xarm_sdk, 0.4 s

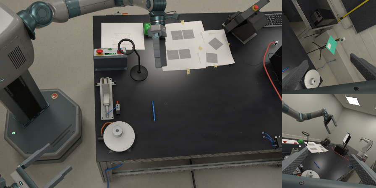R 593 -147 452, 9 99 -7, 95 -6 31, 128. L 644 422 492, 64 -57 -52, 11 -60 79, 128. Camera 935 -182 1573, -22 36 -90, 77 64 7
right.set_servo_cartesian([593.4, -146.6, 451.7, 103.1, -71.4, 162.7])
right.set_gripper_position(850)
left.set_servo_cartesian([644.2, 421.6, 492.3, 123.3, -18.8, 36.6])
left.set_gripper_position(850)

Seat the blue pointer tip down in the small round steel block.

right.set_servo_cartesian([593.3, -146.9, 451.6, 102.8, -71.4, 162.9])
left.set_servo_cartesian([667.7, 386.1, 441.7, 127.7, -22.2, 27.3])
